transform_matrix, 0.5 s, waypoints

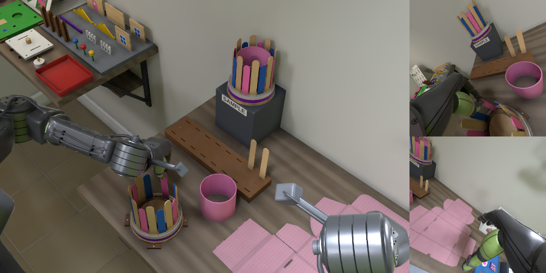R 453 -319 399, 0 0 -100, 100 0 0, 96, tips 15 -12 123, 21 106 124, 4 106 125, -13 107 122, -28 104 102. L 489 175 137, 8 5 -100, -87 -48 -9, 0, tips 15 -39 124, 17 -51 125, 6 -45 63, -10 -43 56, -22 -42 51. Base. Camera 72 -393 1015, 48 49 -73, 71 -70 0
right matrix: 0.000 1.000 -0.003 0.453 1.000 0.000 0.001 -0.319 0.001 -0.003 -1.000 0.399; gripper: 0.096; thumb: 0.015 -0.012 0.123; index: 0.021 0.106 0.124; middle: 0.004 0.106 0.125; ring: -0.013 0.107 0.122; little: -0.028 0.104 0.102
left matrix: 0.485 -0.871 0.078 0.489 -0.874 -0.483 0.047 0.175 -0.003 -0.091 -0.996 0.137; gripper: 0.000; thumb: 0.015 -0.039 0.124; index: 0.017 -0.051 0.125; middle: 0.006 -0.045 0.063; ring: -0.010 -0.043 0.056; little: -0.022 -0.042 0.051
base: 0.000 0.000 0.000

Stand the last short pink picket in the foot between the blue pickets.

left matrix: 0.486 -0.871 0.072 0.489 -0.874 -0.483 0.053 0.174 -0.012 -0.088 -0.996 0.127; thumb: 0.017 -0.049 0.121; index: 0.018 -0.042 0.122; ring: -0.011 -0.043 0.056
